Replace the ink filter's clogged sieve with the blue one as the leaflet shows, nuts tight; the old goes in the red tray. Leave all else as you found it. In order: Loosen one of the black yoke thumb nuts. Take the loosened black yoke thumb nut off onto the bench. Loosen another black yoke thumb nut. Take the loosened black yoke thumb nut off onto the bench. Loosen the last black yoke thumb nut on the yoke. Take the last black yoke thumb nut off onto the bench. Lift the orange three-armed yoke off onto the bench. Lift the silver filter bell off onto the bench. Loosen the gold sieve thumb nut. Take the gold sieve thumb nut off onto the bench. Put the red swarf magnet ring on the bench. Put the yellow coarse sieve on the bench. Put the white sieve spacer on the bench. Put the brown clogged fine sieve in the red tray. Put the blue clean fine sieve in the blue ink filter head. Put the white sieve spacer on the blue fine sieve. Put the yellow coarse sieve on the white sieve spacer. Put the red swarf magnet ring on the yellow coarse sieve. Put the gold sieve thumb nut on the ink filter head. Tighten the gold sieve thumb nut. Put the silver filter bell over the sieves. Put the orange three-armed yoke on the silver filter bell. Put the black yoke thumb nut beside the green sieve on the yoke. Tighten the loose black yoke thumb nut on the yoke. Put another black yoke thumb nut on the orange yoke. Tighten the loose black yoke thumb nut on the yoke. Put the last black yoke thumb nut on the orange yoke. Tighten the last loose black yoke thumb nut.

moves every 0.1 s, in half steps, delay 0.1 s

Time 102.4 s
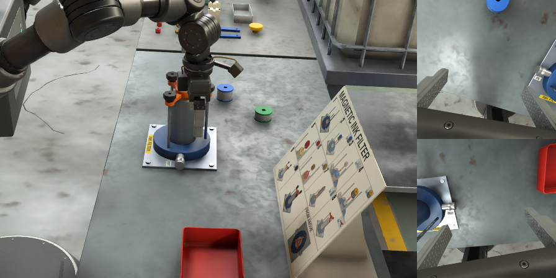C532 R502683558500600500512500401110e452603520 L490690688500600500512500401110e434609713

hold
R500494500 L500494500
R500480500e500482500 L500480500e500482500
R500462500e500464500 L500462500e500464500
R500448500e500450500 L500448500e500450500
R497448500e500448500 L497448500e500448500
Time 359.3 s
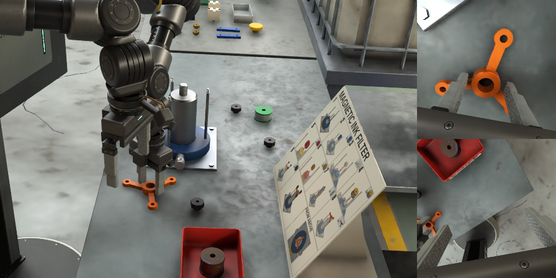C532 R471670491500600500462500408110e409591482 L476735564500600500572500430051e486627611

L500500500500500500490
L500496500500498500490
L500472500500492500490
L500442500500482500500
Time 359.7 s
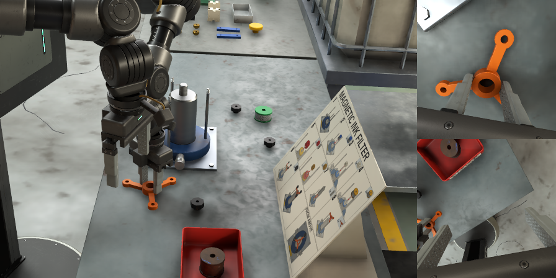C532 R471671491500600500462500407110e409591482 L476735564500600500572500431041e486627611

L502402504500466500500
L504374511500454500500
L505354518500448500500
L507354525500448500500e484402558
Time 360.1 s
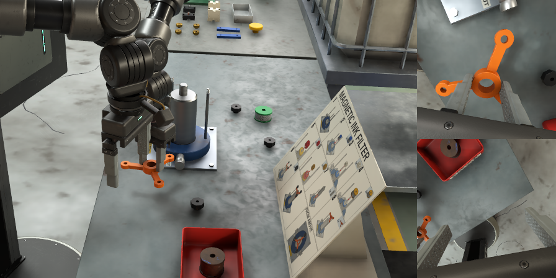C532 R471671491500600500462500407110e409591482 L476716565500600500586500450041e486617616

L512356535500448500500
L516358549500448500500
L521366564500448500500
L526376579502448501500
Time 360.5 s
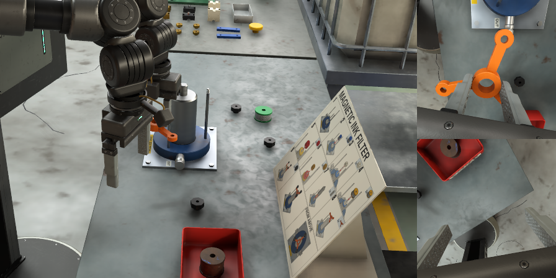C532 R471671491500600500462500408110e409591482 L479689572500600500598500482041e483599629

L533394598502448501500
L539414614502446501500e489456621
L542448628500446500500e490470627
L545480633500446500500e488480625
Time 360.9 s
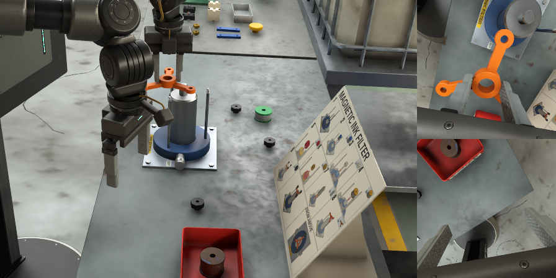C532 R471671491500600500462500407110e409591482 L485670591500600500599500516041e481588650

L544528626500448500500e504512613
L538562608502448501500e519538591
L523580571502456501500e529552555
L511570533500464500500e526542525
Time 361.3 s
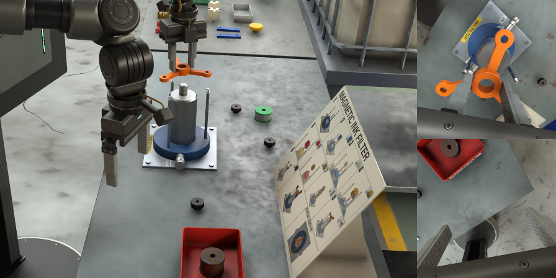C532 R471670491500600500462500407110e409591482 L493677614500600500587500549041e482589672

L502542507501480498500
L499516502
hold
hold
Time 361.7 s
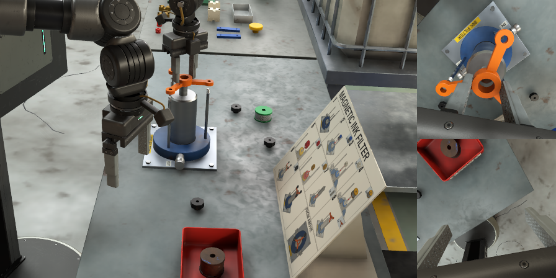C532 R471671491500600500462500407110e409591482 L493684616500600500580500559041e485595674

hold
hold
L497500500
L497508500
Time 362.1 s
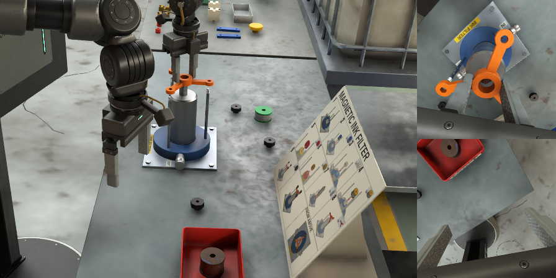C532 R471671491500600500462500407110e409591482 L493684616500600500581500559041e485595674

L497518500
L499528502
L500530500
L500530500
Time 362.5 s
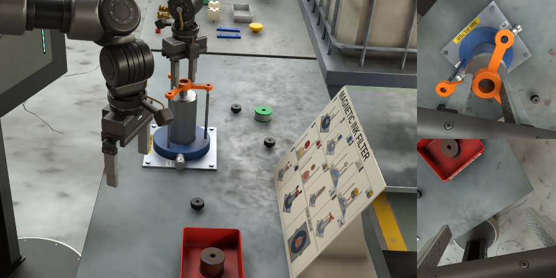C532 R471671491500600500462500407110e409591482 L493689616500600500581500559041e486597674

L498526499
L497516500
hold
hold
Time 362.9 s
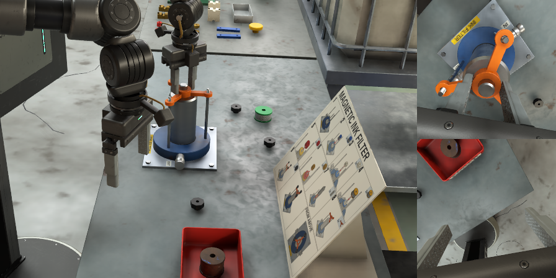C532 R471671491500600500462500407110e409591482 L493693616500600500581500559041e489600673

hold
L500500500500498500513
hold
hold
hold
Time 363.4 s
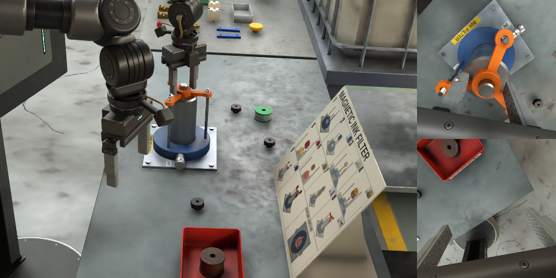C532 R471671491500600500462500407110e409591482 L493693616500600500580500560054e489600673

L500488500
L500464500
L506440508500488500500
L517424523500466500500
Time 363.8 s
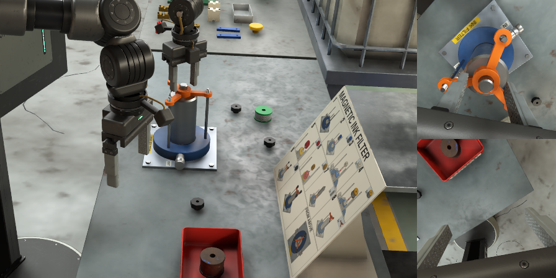C532 R471671491500600500462500407110e409591482 L493689616500600500580500560054e488599674

L537436551500444500490e471474551
L559466581500434500500e479496569
L576504601500432500500e491522577
L581532608500434500500e500542572
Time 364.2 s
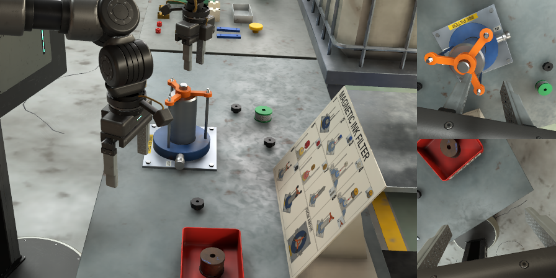C532 R471670491500600500462500408110e409591482 L501679627500600500553500585044e483595683

L579552607500434500500e506550563
L578564603501432498500
L573574599501432498500
L570584596501432498500
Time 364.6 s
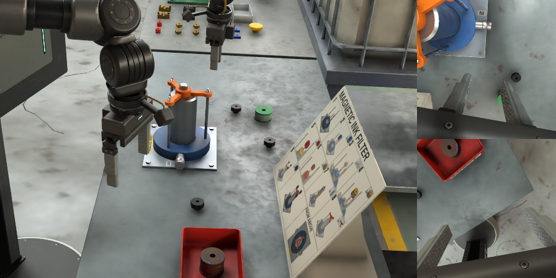C532 R471670491500600500462500407110e409590482 L516689647500600499512501599044e483603696

L565592589501434498500
L562602581501432498500
L554610569501432498500
L543618557501432498500
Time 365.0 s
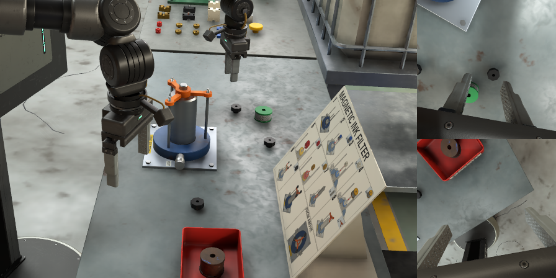C532 R471670491500600500462500407110e409591482 L528706664500600500467500594044e486616703

L531612541501440498500
L516594522501448498500e513576506
L506562508500464497500e508560507
L502530501e502534507
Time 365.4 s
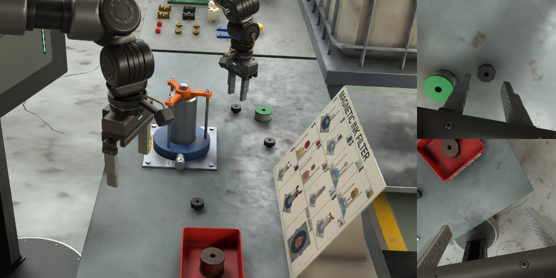C532 R471671491500600500462500407110e409591482 L534726671499600500434499575044e489630704

hold
L498500499500500500500
hold
hold
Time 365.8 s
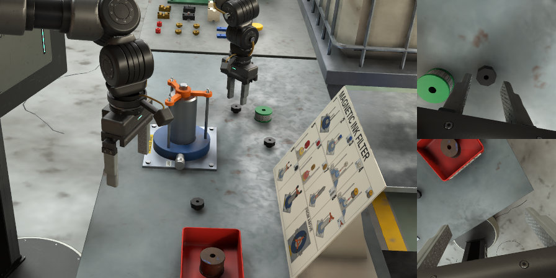C532 R471670491500600500462500407110e409591482 L534728671500600500431500572044e489635705

L501518498
L500536497
L498546499
L500542500
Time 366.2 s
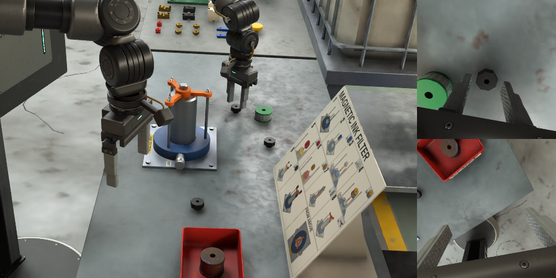C532 R471670491500600500462500407110e409591482 L534733671500600500431500572044e490636704

L500526500
L500510500500500500460
L500500500500500500460
L498498499500500500460
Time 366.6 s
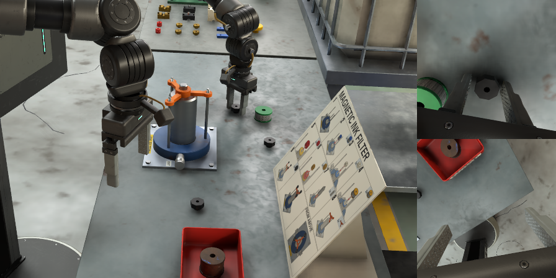C532 R471670491500600500462500407110e409591482 L534737671500600500431500572044e491640704

hold
L500500500500500500490
L500500500500500500490
L500496500500498500490
L498476499500488500500
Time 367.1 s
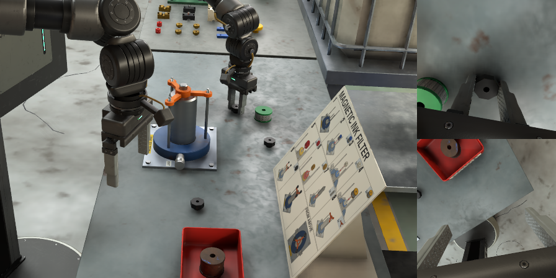C532 R471670491500600500462500407110e409591482 L534737671500600500431500572033e491640704

L495450496500476500500
L481418486500458500500
L466394472500442500500
L451384459500434500500e481434513
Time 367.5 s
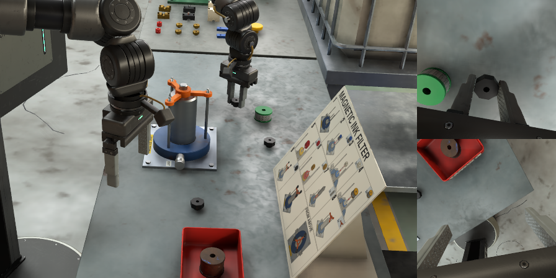C532 R471671491500600500462500407110e409591482 L533729670500600500421500561032e489636706

L442384451500430500500e482418500
L431392445502430501500e481410491
L425398440500430503500e481414486
L421402436500430503500e479412479
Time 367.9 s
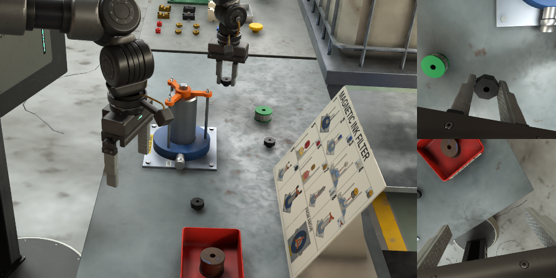C532 R471671491500600500462500408110e409591482 L522707661501600500402501521032e485622707

L419408434499430502500e478418473
L415412430499430502500e477414466
L410420426499430502500e478420462
L406430422500430503500e483430456
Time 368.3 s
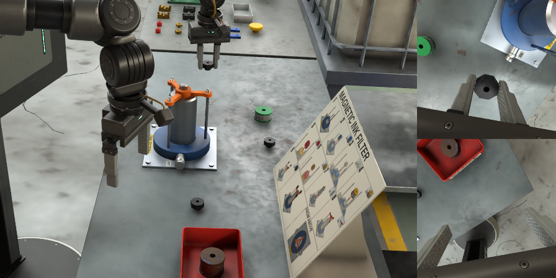C532 R471670491500600500462500408110e409591483 L507690649501600500403501475032e481606703

L406448422500430503500e490446451
L418482433500430503500e501468453
L433516446499434502500e513490455
L460546470499450502500e522514469
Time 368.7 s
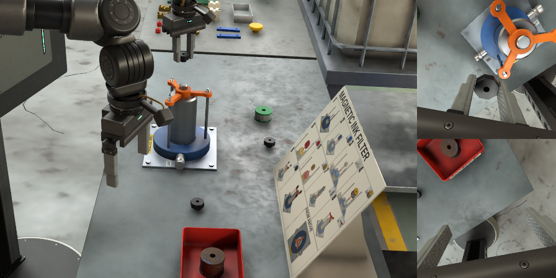C532 R471671491500600500462500407110e409591482 L490679634501600501425501434032e479595693

L483554485499468502500e524524481
L495542496
hold
hold
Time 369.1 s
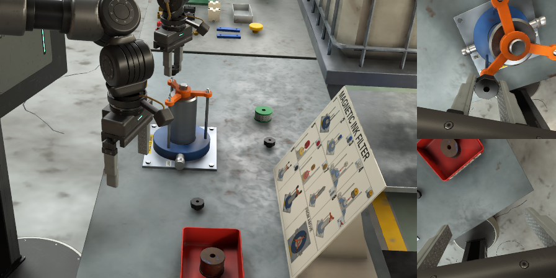C532 R471671491500600500462500407110e409591483 L485688630500600501444500417032e483598689

hold
hold
L500500500500496500500
L500502503500492500500
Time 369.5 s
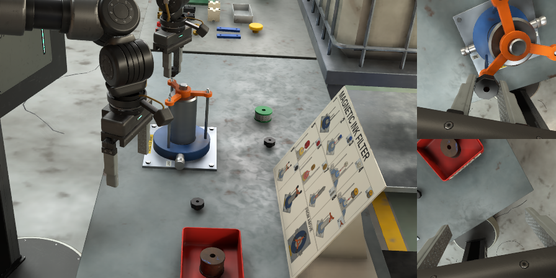C532 R471670491500600500462500407110e409591483 L485688630500600500444500417032e483598689

L499512502
L499520502
L498518499
L500508500
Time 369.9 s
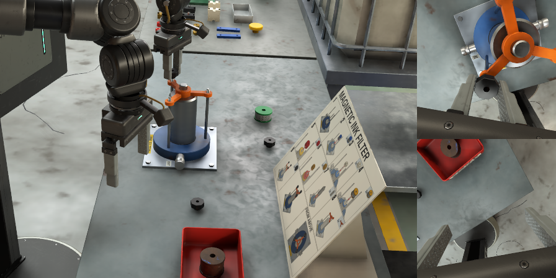C532 R471670491500600500462500407110e409591483 L485690631500600500447500416032e484600688

hold
hold
L500502500500548500500
L500502500500594500500e500500500
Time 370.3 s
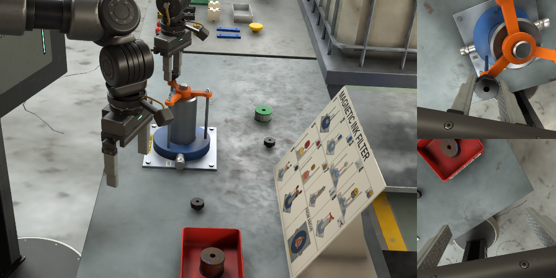C532 R471671491500600500462500407110e409591483 L485691630500600500445500416032e484600688

L500502500500624500500
L500502500500628500500
L500502500500628500500e502500501
L500502500500628500500
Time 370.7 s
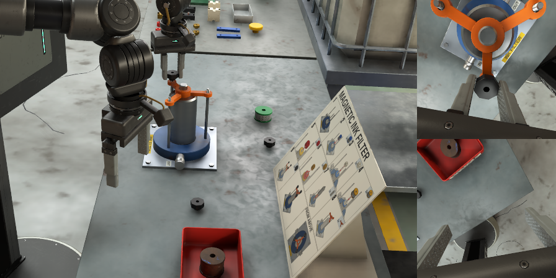C532 R471671491500600500462500407110e409591483 L485691630500600500402500480032e485601688

L500502500500628500500
L500502500500628500500e500500500
L500502500500628500500
L500502500500630500500
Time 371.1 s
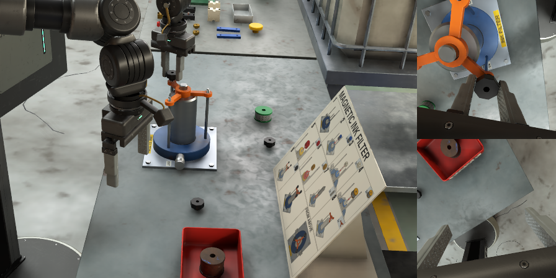C532 R471670491500600500462500407110e409591482 L485691630500600500420500559032e485601689

L500500500500628500500e500502500
L500500500500628500500
L500500500500628500500
L500500500500628500500e500500497
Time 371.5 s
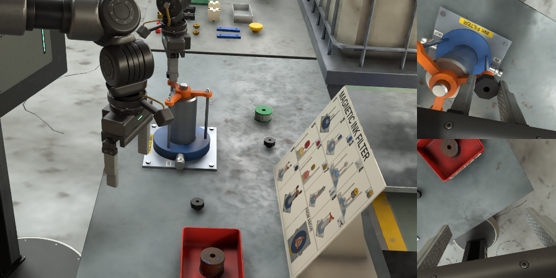C532 R471671491500600500462500407110e409591482 L485691630500600500492500600032e485601689

L500500500500626500500
L499500502501626498500
L499500502501626498500e500500500
L499500502500628500500
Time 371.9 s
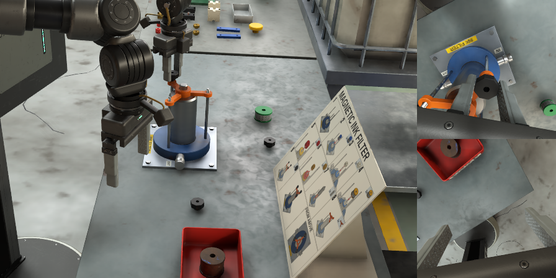C532 R471671491500600500462500408110e409591482 L485691630500600500568500573032e485601689

L499500502500628500500e497496497
L500500500501628498500
L500500500501628498500
L500500500500628500500
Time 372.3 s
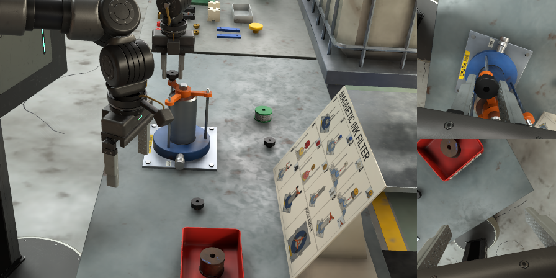C532 R471670491500600500462500408110e409591482 L485691630500600500600500497032e485601689

L500500500500630500500e500498500
L500500500500628500500
L500500500500628500500
L500500500500628500500e499500502
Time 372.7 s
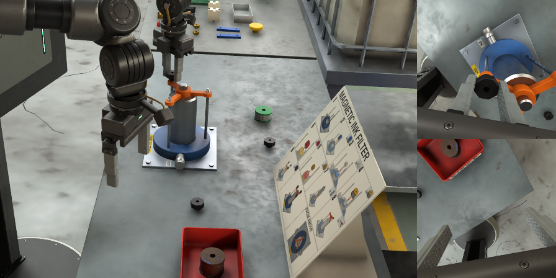C532 R471670491500600500462500407110e409591482 L485691630500600500564500423032e485601688

L500500500500628500500
L500500500500620500500
L500500500500580500500
hold
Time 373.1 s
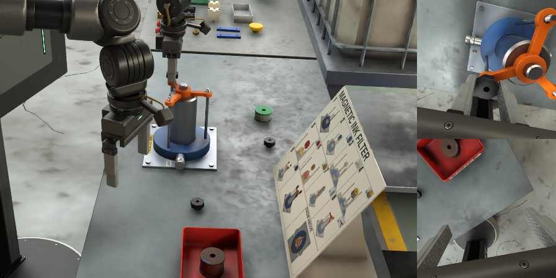C532 R471671491500600500462500408110e409591483 L485691630500600500489500401032e485602688

hold
hold
L500500500500500500510
L500500500500500500507
hold
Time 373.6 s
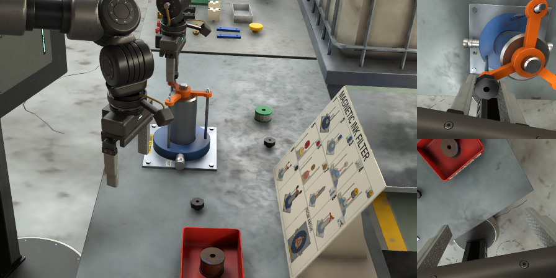C532 R471670491500600500462500407110e409591483 L485691630500600500481500402032e485602689

hold
L500500500500492500500
L499500502500450500500e497494500
L500498500500404500500
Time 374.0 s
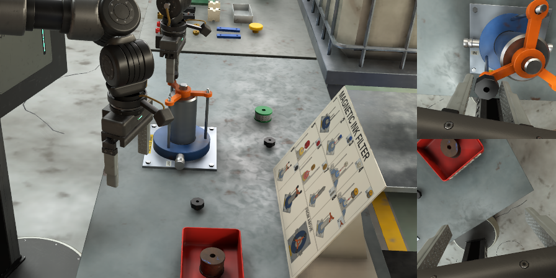C532 R471671491500600500462500407110e409591483 L485691630500600500485500401039e485602688

L500498500498372499500
L500500500500366500500e499498502
L499500502500366500500
L500500500500366500500
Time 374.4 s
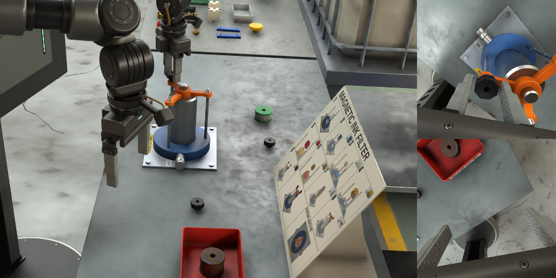C532 R471671491500600500462500407110e409591482 L485691630500600500562500421039e485601689

L500500500500364500500e500498500
L500500500500364500500
L500500500500366500500
L499500502500364500500e499500502
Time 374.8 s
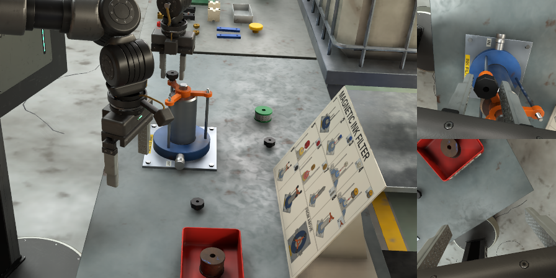C532 R471670491500600500462500407110e409591482 L485691630500600500600500499039e485601688

L500500500500364500500
L500498500501364498500
L498500499500366500500e500498497
L500500500500366500500
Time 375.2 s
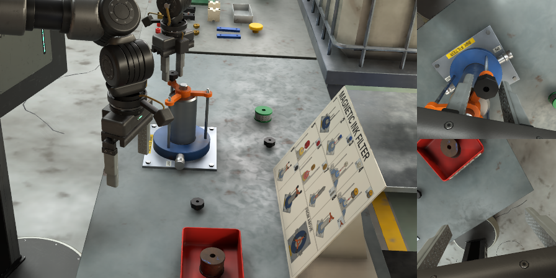C532 R471670491500600500462500407110e409591482 L485691631500600500563500578039e485601689

L500500500500366500500
L499500502500364500500e498498499
L499500502500364500500
L500500500500364500500
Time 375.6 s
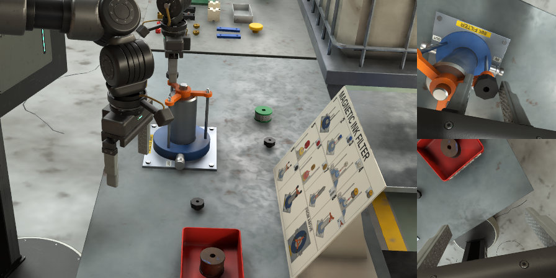C532 R471670491500600500462500407110e409591482 L485691631500600500479500598039e485601689

L498500499500364500500e498498499
L500500500500364500500
L500498500500364500500
L500500500500372500461e498498499
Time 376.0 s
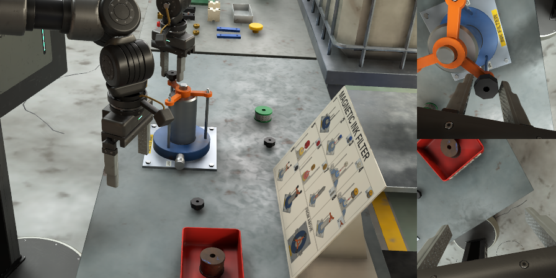C532 R471671491500600500462500407110e409591482 L485691631500600500410500544039e485600689

L500500500500416500500
L500500500500462500500
hold
L500498500500508500500
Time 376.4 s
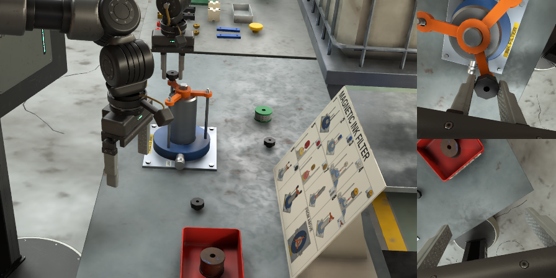C532 R471670491500600500462500408110e409591483 L485691631500600500400500496033e484600688

L500498500500550500500
L500498500500598500500
L498498499500628500500e501500498
L498498499500634500500
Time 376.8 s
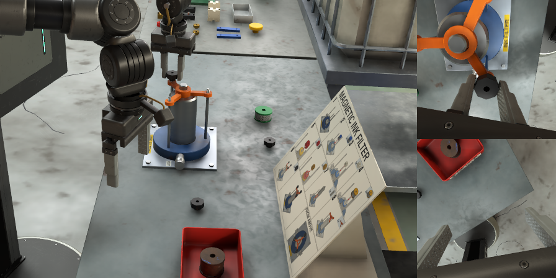C532 R471671491500600500462500407110e409591483 L485691631500600500407500536033e485601689

L498498499500636500500e498496499
L498498499500638500500
L497498500500636500500
L497498500500634500500e498498499
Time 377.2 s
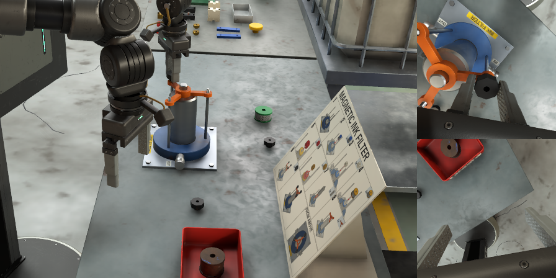C532 R471671491500600500462500407110e409591482 L485691630500600500470500596033e485601689

L497498500500634500500
L497498500500636500500
L499498502500636500500e498500499
L499498502500636500500
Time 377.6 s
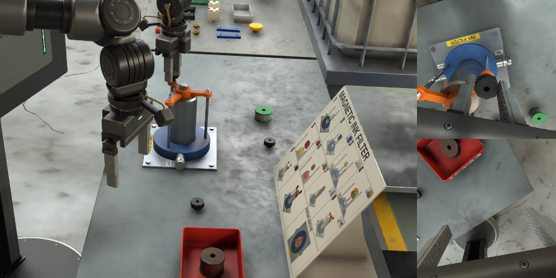C532 R471671491500600500462500408110e409591482 L485691630500600500555500583033e485601689

L499498502501636498500
L499498502501636498500e500500500
L499498502500636500500
L500498503500636500500e498496499
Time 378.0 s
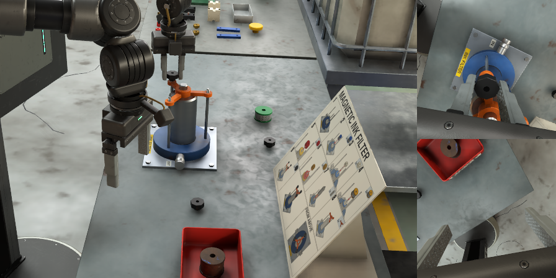C532 R471671491500600500462500408110e409591482 L485691630500600500600500508033e485601688

L500498503500636500500
L500498503500634500500
L500498503500636500500e499500502
L500498503500636500500
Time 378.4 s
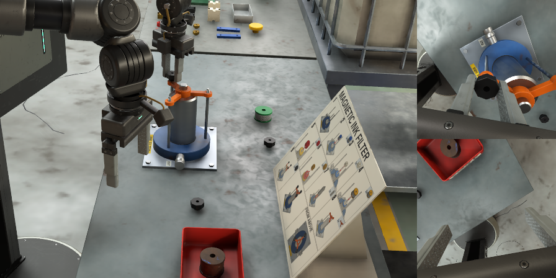C532 R471671491500600500462500407110e409590482 L485691630500600500569500427033e485602688

L502498501500636500500
L502498501500626500500e499498502
L502498501500586500500
L502498501500540500500
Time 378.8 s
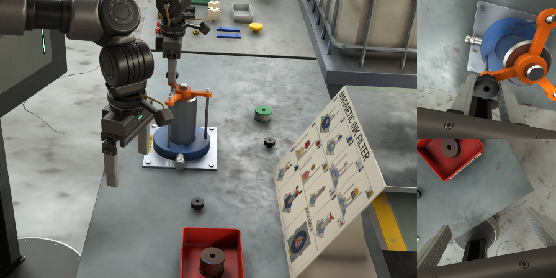C532 R471670491500600500462500407110e409591482 L485691630500600500490500401033e485602689

hold
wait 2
L502498501500498500510
L502498501500498500507
hold
